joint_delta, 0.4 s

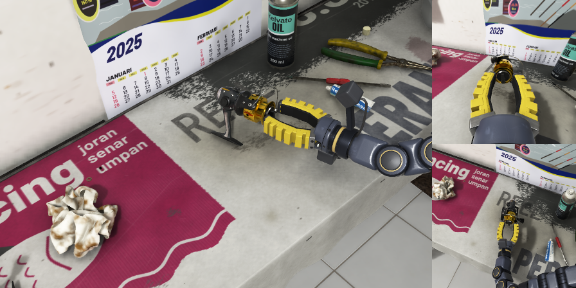R joints -39 36 -4 7 -81 34 -43, 511 155 64, 53 -85 -1, -85 -53 -3, 30. Camera 785 619 564, -23 -66 -72, -92 39 -6

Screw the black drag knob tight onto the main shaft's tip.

R500503500495497501491498
